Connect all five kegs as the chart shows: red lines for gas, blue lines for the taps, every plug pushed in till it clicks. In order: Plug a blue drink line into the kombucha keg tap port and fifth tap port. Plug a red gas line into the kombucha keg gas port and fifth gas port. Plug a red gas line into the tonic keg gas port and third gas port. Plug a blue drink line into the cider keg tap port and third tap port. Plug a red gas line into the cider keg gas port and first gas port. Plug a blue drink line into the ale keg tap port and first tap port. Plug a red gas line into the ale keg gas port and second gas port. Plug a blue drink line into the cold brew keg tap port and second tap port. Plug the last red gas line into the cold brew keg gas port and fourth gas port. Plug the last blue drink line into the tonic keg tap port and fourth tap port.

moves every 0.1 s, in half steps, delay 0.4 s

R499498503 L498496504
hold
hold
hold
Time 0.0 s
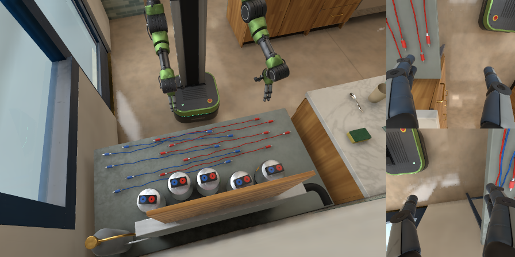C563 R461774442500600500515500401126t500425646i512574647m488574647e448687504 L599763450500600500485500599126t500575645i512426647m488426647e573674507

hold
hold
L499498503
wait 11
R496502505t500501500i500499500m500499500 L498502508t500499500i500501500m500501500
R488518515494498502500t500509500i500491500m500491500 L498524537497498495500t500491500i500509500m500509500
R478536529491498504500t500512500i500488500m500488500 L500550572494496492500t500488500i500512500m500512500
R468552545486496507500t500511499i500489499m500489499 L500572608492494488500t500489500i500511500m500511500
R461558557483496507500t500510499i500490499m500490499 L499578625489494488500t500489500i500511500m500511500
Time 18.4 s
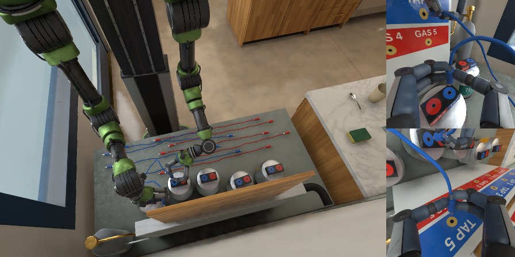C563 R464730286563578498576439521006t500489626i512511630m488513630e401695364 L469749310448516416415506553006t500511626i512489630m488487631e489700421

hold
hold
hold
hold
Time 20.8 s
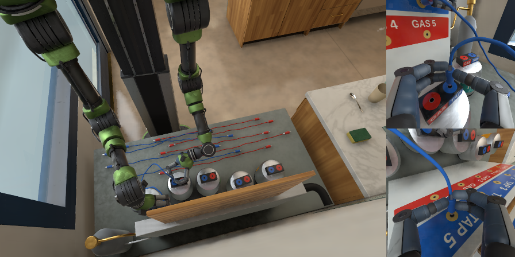C563 R466731278563578499576439522006t500489626i512511630m488513630e404692357 L469757310448515416415507553006t500511626i512489630m488487631e491701417

hold
R501498494 L498506501
R502498489 L498510501
R503498486 L498514501
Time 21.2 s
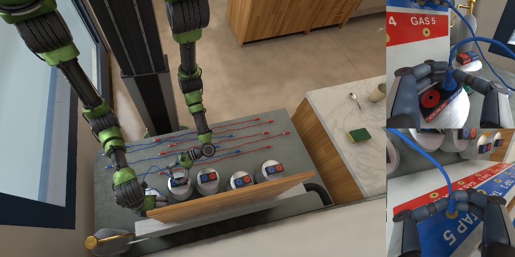C563 R466730277563578499576439522006t500489626i512511630m488513630e404691357 L469758310448515416415507553006t500511626i512488630m488487631e491701416

R503500483 L498516501
R503500486 L498514501
R503500486 L498516501
R503500483 L498516501
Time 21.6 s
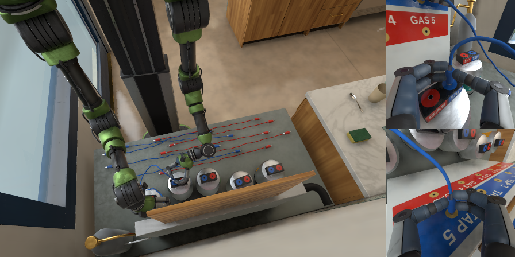C563 R466730276563578499576439522006t500489626i512511630m488513630e404691356 L469759310448515416415507553006t500511626i512488630m488487631e491701416

R503500483 L497518499
R503498483
hold
hold
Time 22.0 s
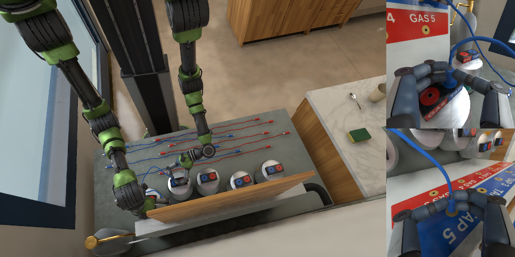C563 R466731276563578499576439522006t500489626i512511630m488513630e405690355 L469760310449514415415507553006t500511625i512488630m488486631e492701414

hold
hold
hold
hold
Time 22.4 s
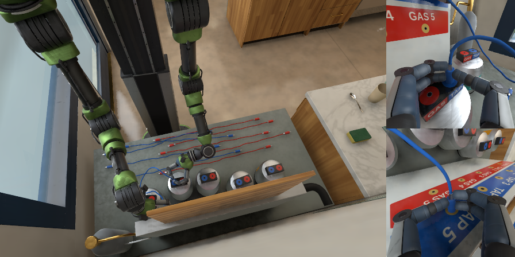C563 R466731275563578499576439522006t500489626i512511630m488513630e405690354 L468761310448514416415507553006t500511625i512488630m488486631e492701414

hold
hold
hold
hold
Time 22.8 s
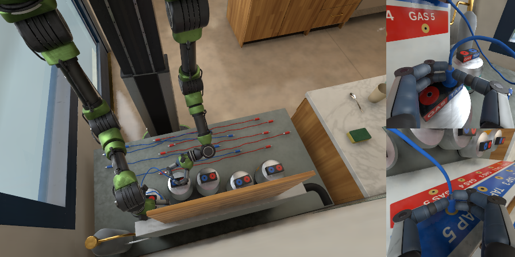C563 R466731275563578499576439522006t500489626i512511630m488513630e405690354 L468761310448515416415507553006t500511625i512488630m488486631e492701414

R500500493t500512493i500489493m500487493 L498506501t500488494i500512493m500513493
R501500494t500505497i500495496m500493496 L498502501t500496498i500505496m500507496
Rt500494502i500505499m500503499 Lt500506502i500496499m500497498
R496496498t500489503i500509500m500507500 L502500506t500511504i500491500m500493500
R473474506500504500500t500489504i500510501m500507501 L521494534t500512504i500491500m500493500
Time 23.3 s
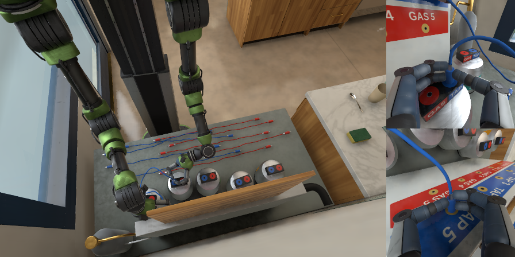C563 R466731275563578499576439522006t500489626i512511630m488513630e405690354 L468761310448515416415507553006t500511625i512488630m488486631e492701414

R445456522501510502500i500508501m500506501 L542484570t500508503i500492501
R420464556504526502500t500498501i500503500m500502500 L563472602501500497500t500503500i500497500
R406492586507540503500 L577468612503500491500t500499500
R405524606508550504500i500499500 L595474595513502477500t500499500i500501500
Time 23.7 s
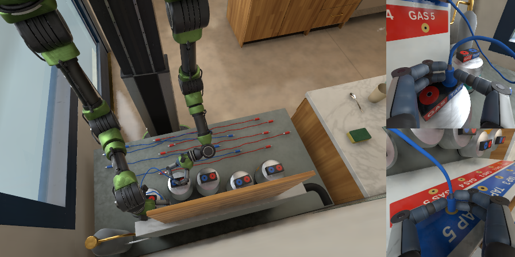C563 R466730274563578498576439522018t500482628i512517630m488518630e404690354 L469761310448515416415507553019t500518628i512483630m488482630e491701416

R412546609509554506500 L609490574522504461500
R421564605510556508500 L619510556530504451500
R431574601511556509500 L620528547532504447500
R437582600509554511500 L619542546533504445500m500501500
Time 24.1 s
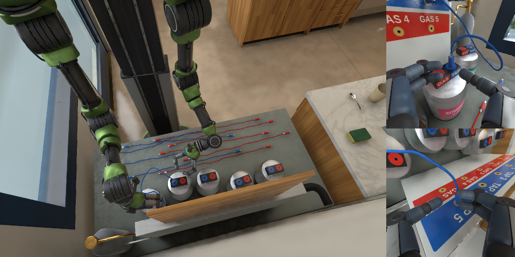C563 R452726283561579489580440507027t500478630i512522630m488521630e396697368 L481757327449518416416509553027t500522629i512478630m488479631e481699425

R438584601508554512500 L616550548533506445500
R441588602508554512500 L615556551533510445500
R442590601508554512500 L618560551534512446500
R446594599508552512500 L619564553537514447500
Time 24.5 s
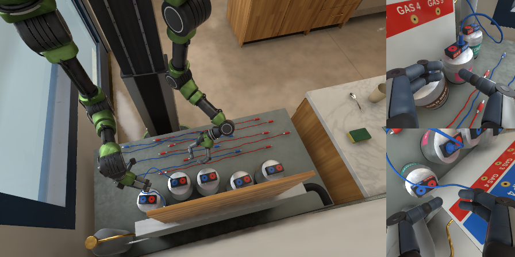C563 R438737301550582474579444476026t500478630i512521630m488521630e386701389 L501760337456546423422522558026t500522630i512479630m488478631e478699421

R449596596508552512500 L621566552538514448500
R453596596508552512500 L619568553541516449500
R455598595508552512500 L619568553541516449500
R456598596508552512500 L620568554541516449500
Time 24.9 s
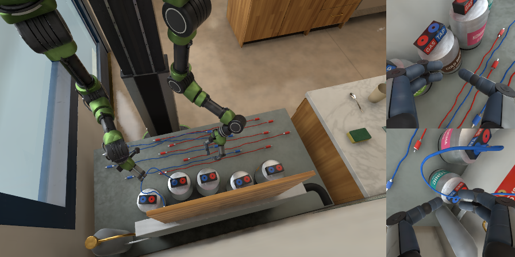C563 R428753319534587464570451448026t500478630i512521630m488521630e377700406 L522771347471572437435534568026t500522630i512479630m488479631e483700416

R458600595508550512500 L619568556540516452500
R460596592508550512500 L615566553540516452500
R462592588507546510500 L608562551537516454500
R469576573506540508500 L593552542531514460500
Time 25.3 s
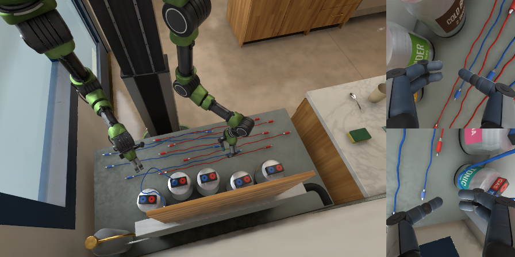C563 R419771336515590460553459426026t500478630i512521630m488521630e368698413 L543784357490590458452533582026t500522630i512479630m488479631e490701411

R476558557504530507500 L572540532525512469500
R485532532503518505500 L543522517
R493514514 L519508507508504490500
hold
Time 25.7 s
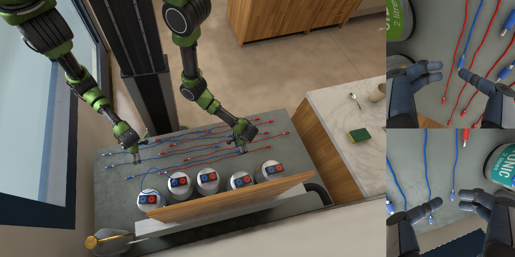C563 R412788352496592462531465412026t500478630i512521630m488521630e363696414 L564796367512597479469524592026t500522630i512479630m488479631e498701406

hold
hold
B500504500
B500514500
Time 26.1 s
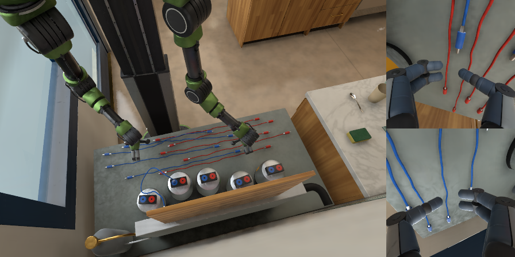C563 R409794357489593464523467408026t500478630i512521630m488521630e363696413 L571800370522597487475519595026t500522630i512479630m488479631e501701403

B500528500
L507504503 B500540500
B501548499
B501551499
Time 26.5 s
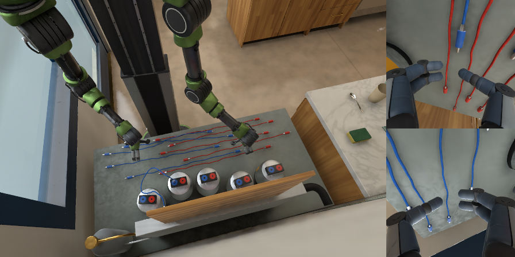C563 R410794357490593464523467408026t500478630i512521630m488521630e365696413 L572799370522597487475518595026t500522630i512479630m488479631e504701404

B500548500
B500540500
B500528500
B500514500
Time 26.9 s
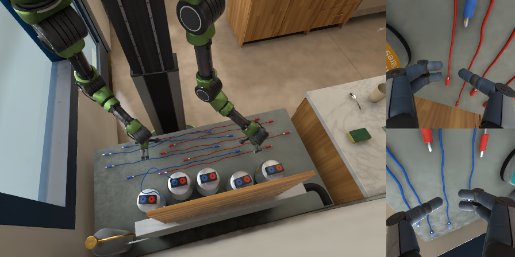C563 R428794360490593464523467408026t500478630i512521630m488521630e385697416 L590800372522597487475519595026t500522630i512479630m488479631e523700406

hold
hold
hold
hold
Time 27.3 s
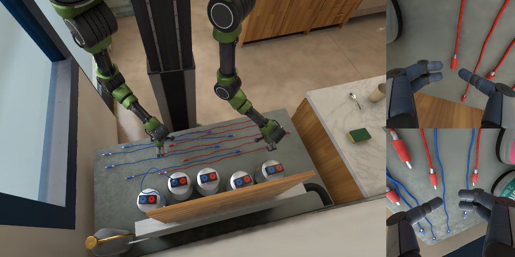C563 R445794362489593464523467408026t500478630i512521630m488521630e397696418 L606800375522597487475518595026t500522630i512479630m488479631e536701409

hold
hold
hold
hold
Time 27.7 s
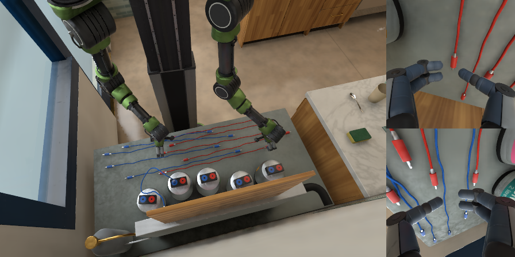C563 R443794362490593464522467408026t500478630i512521630m488521630e397696418 L605799374522597487475518595026t500522630i512479630m488479631e536701408

hold
R472528490502502496500
R452554474504504495500
R462558439504504495500
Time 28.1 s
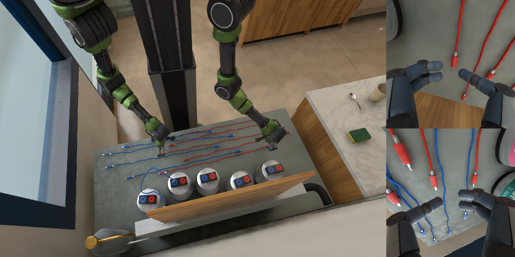C563 R444794362489593464523467408026t500478630i512521630m488521630e397697418 L606800375522597487475518595026t500522630i512479630m488479631e536701408

R493538406
R530508386500500500500
R554484390498498504500
R557474409496496505500
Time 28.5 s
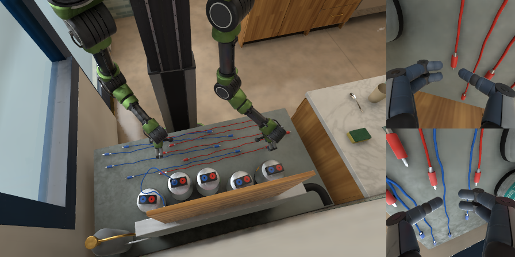C563 R439800359491594466521469407026t500478630i512521630m488521630e403697419 L605800374522597487475518595026t500522630i512479630m488479631e536701408

R548474435
R527484465
R513490487
hold
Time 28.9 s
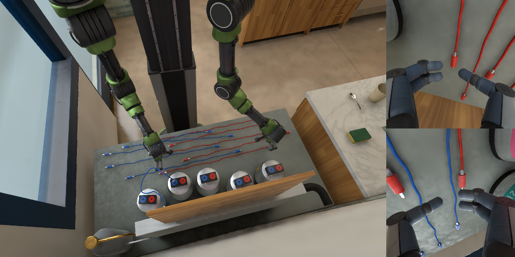C563 R445800338491593466522468408026t500478630i512521630m488521630e414701405 L606800374522597487475518595026t500522630i512479630m488479631e536701408

hold
hold
hold
R496516505509500503500t500502499i500499500m500499500 L501512502506500501500
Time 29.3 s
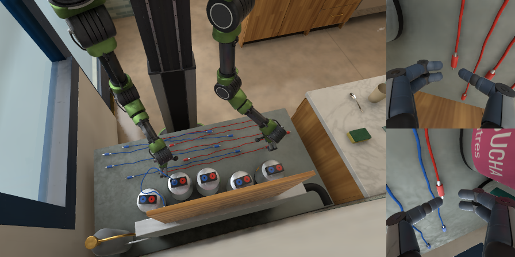C563 R449798334490593465522468408026t500478630i512521630m488521630e416701401 L606800374522597487475518595026t500522630i512479630m488479631e536701408

R495532511518500505500t500504498i500497499m500497499 L501526502512500504500
R493542512524500508500t500502500i500499500m500499500 L501534502515500504500
R496544512526498507500t500504499i500497499m500497499 L503534501514500503500
R497542509519498504500t500499501i500500501m500500501 L501532502511500502500
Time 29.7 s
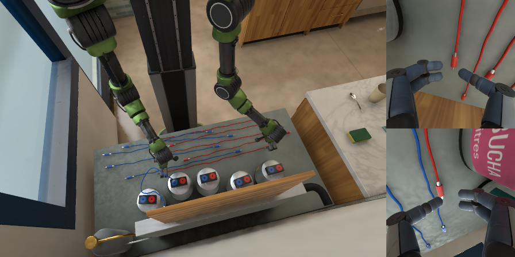C563 R449799334490594466523469408026t500478629i512521630m488521630e417701400 L606800374522597488475518595026t500522630i512479630m488479631e536700408

R496540508511500502500 L501528502
R496532508508500502500 L499524503
R495524511509500503500 L497520502503500501500
R495514511511500502500 L497518502
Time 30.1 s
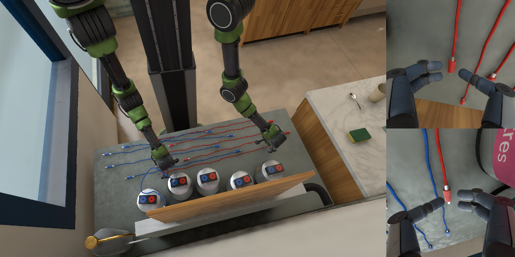C563 R448807336486597480524484404020t500482629i512519630m488519630e423701391 L606807375520598496475509596026t500522630i512479630m488479631e544699402

R496508512511500502500 L497516502
R497506509
Rt500496503
Rt500495504
